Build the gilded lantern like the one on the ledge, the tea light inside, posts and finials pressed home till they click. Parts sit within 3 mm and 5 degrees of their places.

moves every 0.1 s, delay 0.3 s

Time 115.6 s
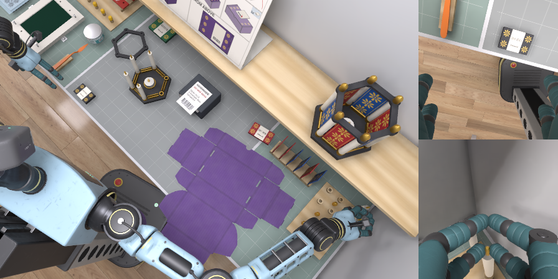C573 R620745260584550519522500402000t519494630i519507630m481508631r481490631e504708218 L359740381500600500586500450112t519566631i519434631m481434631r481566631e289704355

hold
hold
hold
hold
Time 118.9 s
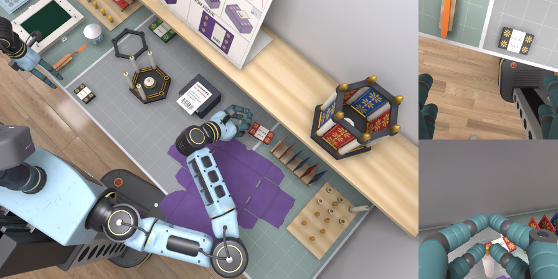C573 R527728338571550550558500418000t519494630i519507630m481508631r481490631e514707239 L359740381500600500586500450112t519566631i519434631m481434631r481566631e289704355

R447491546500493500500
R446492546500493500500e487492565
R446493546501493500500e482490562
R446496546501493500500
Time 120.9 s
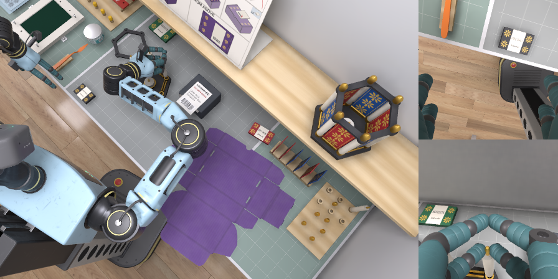C573 R460743399553550568579500439000t519494630i519507630m481508631r481490631e489707311 L359741381500600500586500450112t519566631i519434631m481434631r481566631e289704355

R501500499
hold
hold
R500502499
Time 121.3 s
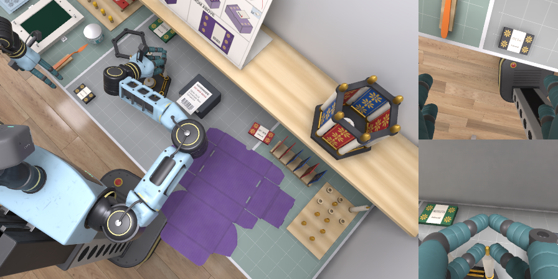C573 R460743398553550569579499439000t519494630i519507630m481508631r481490631e489707311 L359741382500600500586500450112t519566631i519434631m481434631r481566631e289704355

R500505499
R500508499
R501509498
R501509498
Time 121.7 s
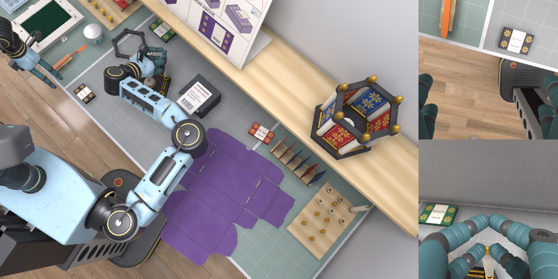C573 R460743399553550569580499439000t519494630i519507630m481508631r481490631e489707311 L359741382500600500586500450112t519566631i519434631m481434631r481566631e289704355

R501508498
R501508498
R502508498
R502510498
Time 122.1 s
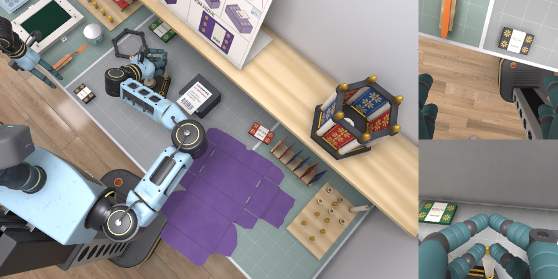C573 R460746399553550569579499439000t519494630i519507630m481508631r481490631e489708311 L359741382500600500586500450112t519566631i519434631m481434631r481566631e289704355

R502510498e500500500
R501511499e498496502
R501512499e497495502
Re497497502
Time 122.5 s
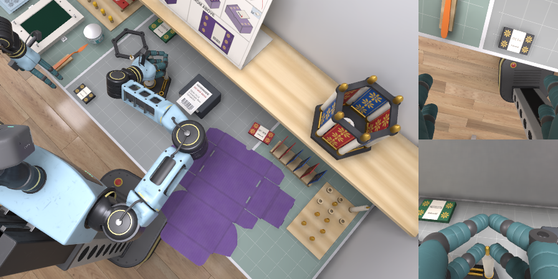C573 R460749399553550569580500439000t519494630i519507630m481508631r481490631e489709311 L359741382500600500586500450112t519566631i519434631m481434631r481566631e289704355

Rm500495499
hold
hold
R501505500
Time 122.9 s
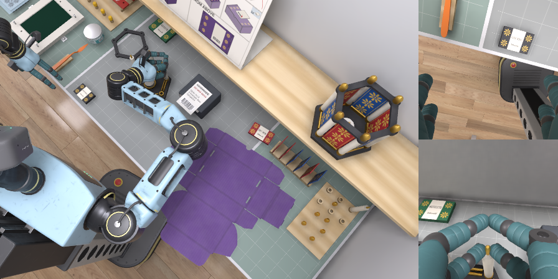C573 R461749398553549569579500439000t519494630i519507630m481508630r481490631e488707312 L358740381500600500586500450112t519566631i519434631m481434631r481566631e289704355

R501500500
R501495500
R500491499
R500491499
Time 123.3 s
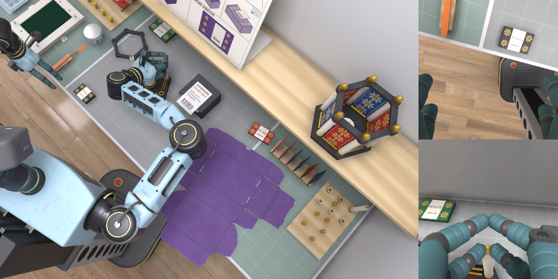C573 R461749398553549569579500439000t519494630i519507630m481509630r481490631e488707312 L358741381500600500586500450112t519566631i519434631m481434631r481566631e289704355

R500492498501500500500
hold
hold
hold
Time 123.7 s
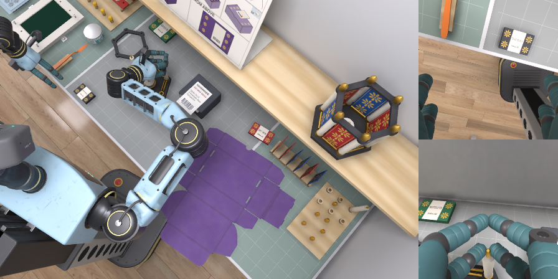C573 R461747399553550569580499439000t519494630i519507630m481509631r481491631e489705311 L359741382500600500586500450112t519566631i519434631m481434631r481566631e289704355

hold
R500498498t500500499i500498499m500496498r500503498
R499495498t500495500i500504500m500502499r500498499
R499487495t500489501i500510501m500508500r500493500
R500479490500501500500t500488501i500512501m500510500r500491501
R510474479500503500500r500492501
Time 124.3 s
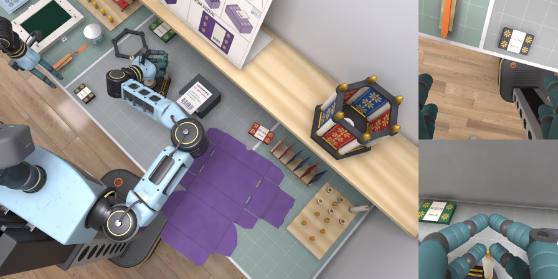C573 R461747398553550569580500439000t519493630i519507630m481509631r481490631e489705311 L359740382500600500586500450112t519566631i519434631m481434631r481566631e289704355

R524473469500507500500t500496500i500505500
R537479460500509500500r500498500
R547486456500511500500
R552493455500512500500
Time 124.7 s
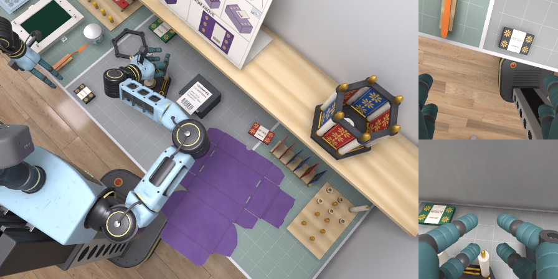C573 R463739393554550568578500437021t519481631i519518631m481518631r481482631e492702308 L358741382500600500586500450112t519566631i519434631m481434631r481566631e289704355

R555498455500512500500
R556500455500512500500
R556502455499512500500
R556503455499512500500
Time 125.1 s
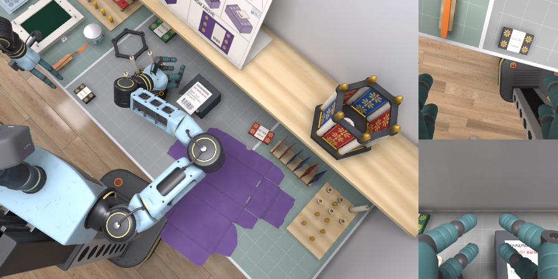C573 R477736381561550562571500430022t519481631i519519631m481519631r481481631e500700300 L359740381500600500586500450112t519566631i519434631m481434631r481566631e289704355

R556504456499511500500
R557504456500511500500
R557504456500511500500
R556504456500511500500e511504446
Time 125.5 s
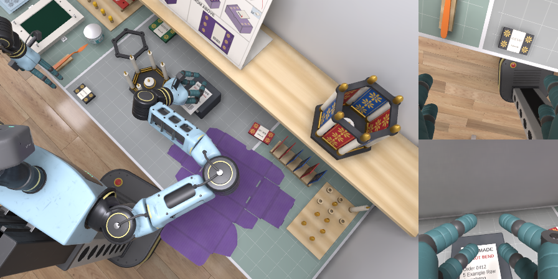C573 R495736367568550554562500421022t519481631i519519631m481519631r481481631e510701285 L359740382500600500586500450112t519566631i519434631m481434631r481566631e289705355

R556504456500511500500
R555505456500511500500
R555504457500511499500
R555504457500511499500
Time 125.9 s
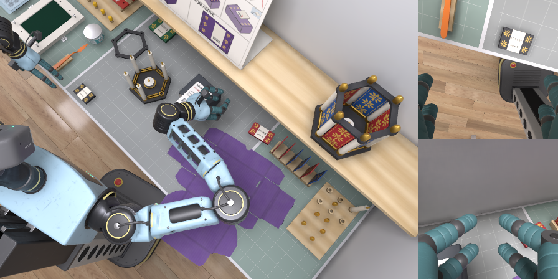C573 R516738351574550544551501414022t519481631i519519631m481519631r481481631e516703262 L359740381500600500586500450112t519566631i519434631m481434631r481566631e289704355

R555504457499510500500
R555504457499510500500
R555504457500510500500
R555504457500511499500
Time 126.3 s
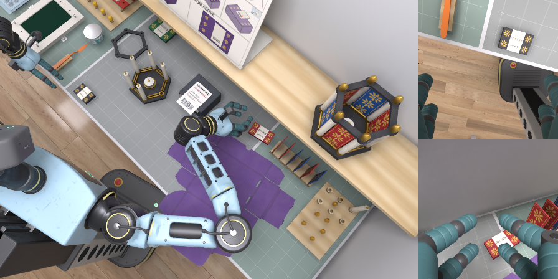C573 R534739337579550535541500409022t519481631i519519631m481519631r481481631e515706245 L359740381500600500586500450112t519566631i519434631m481434631r481566631e289704355

R555504457500511499500
R555504457500511499500
R555504457500510500500
R555504457500510500500
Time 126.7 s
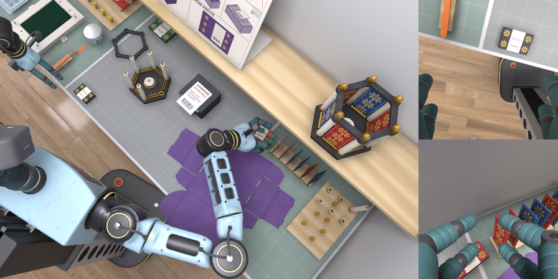C573 R550741325582550527531500405022t519481631i519519631m481519631r481481631e513708235 L359740381500600500586500450112t519566631i519434631m481434631r481566631e289704355

R555504456500510500500
R555503456500511499500
R555503457500511499500
R555503458500510499500
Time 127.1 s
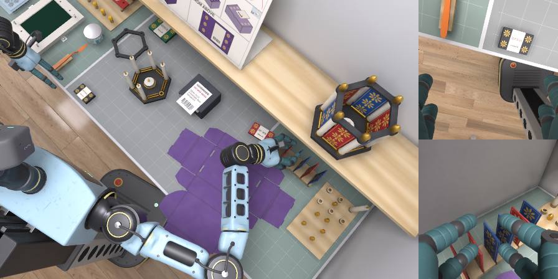C573 R569743311585550517520500402022t519481631i519519631m481519631r481481631e510709227 L359740381500600500586500450112t519566631i519434631m481434631r481566631e289704355

R555503458500510500500
R555502458500510500500
R555501458500510500500
R555501459500510499500
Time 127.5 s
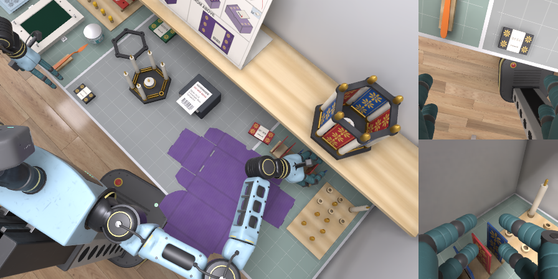C573 R587744297586550507508500400022t519481631i519519631m481519631r481481631e508709224 L359740381500600500586500450112t519566631i519434631m481434631r481566631e289704355

R555500461500510499500
R555498463500510499500
R552496467500509499500
R542495473500506499500e510497527 Le500499499
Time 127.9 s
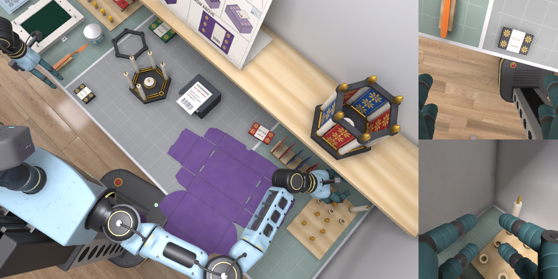C573 R608745281586550496496500400022t519481631i519519631m481519631r481481631e510709227 L359740381500600500586500450112t519566631i519434631m481434631r481566631e289704355

R531495481
R518495489
hold
hold
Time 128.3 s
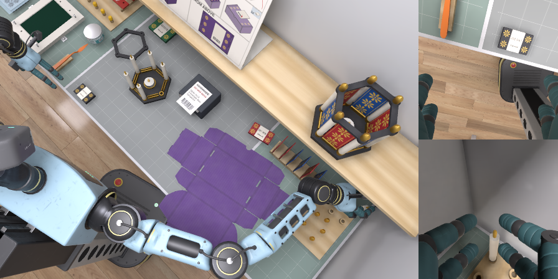C573 R623745272586550489488500401022t519481631i519519631m481519631r481481631e512709233 L359740381500600500586500450112t519566631i519434631m481434631r481566631e289704355

hold
hold
hold
R503505499t500502499i500497499m500497499r500503499
R507511499t500505499i500492498m500492498r500508498
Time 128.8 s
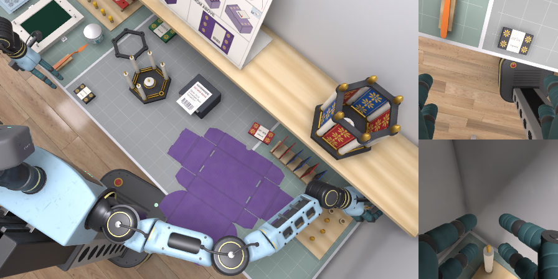C573 R626744270586550489487500401022t519481631i519519631m481519631r481481631e513708237 L359740381500600500586500450112t519566631i519434631m481434631r481566631e289704355

R509515498t500501500i500498500m500498500r500502500
R508514498t500503499i500494498m500494498r500506498
R504511498t500500501i500500501m500500501r500500501
R502508499t500503499i500495498m500495498r500505498
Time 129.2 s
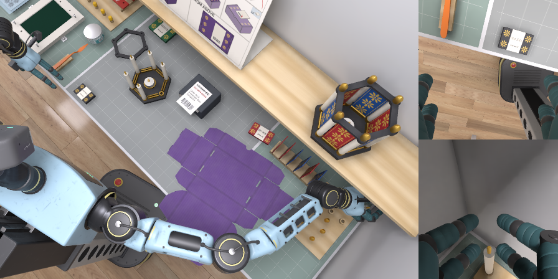C573 R628746270586550489488500401015t519484630i519515630m481515630r481485630e514708238 L359740381500600500586500450112t519566631i519434631m481434631r481566631e289704355

Rt500500501i500500501m500500501r500500501
Ri500503501m500503501r500497501
hold
hold
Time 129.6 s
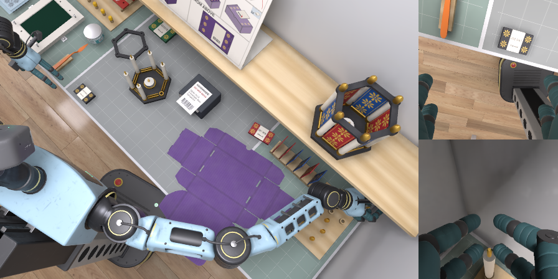C573 R630750269586550489488500401010t519485630i519512629m481512630r481488630e515709242 L359740381500600500586500450112t519566631i519434631m481434631r481566631e289704355

R498500499t500505500i500496500m500496500r500504500
Ri500496500m500496500
Rt500505500m500496500
Rt500505500i500496500m500496500r500504500
